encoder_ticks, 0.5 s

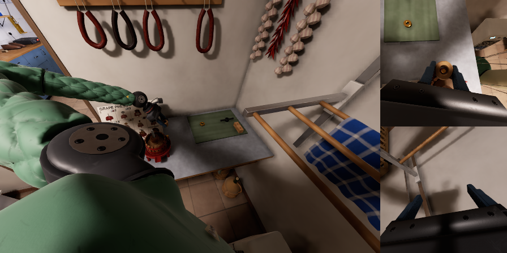R joints 58 143 -24 131 -66 68 -121, 334 -595 1638, 59 -32 -74, 67 71 23, 110. L joints 66 115 -98 128 -69 34 -55, 398 583 1056, 39 -42 -82, -74 -67 -1, 39. Torso joints 859. Base. Head 46 46. Camera 107 60 1620, 49 50 -72, 72 -70 0
2707,3676,1773,3538,1292,2825,675,110,2798,3353,931,3504,1265,2432,1419,39,859,0,0,2048,2568,2570

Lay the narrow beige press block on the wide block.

2705,3676,1776,3536,1293,2827,675,110,2850,3484,872,3486,1381,2530,1195,29,857,0,0,2048,2568,2570
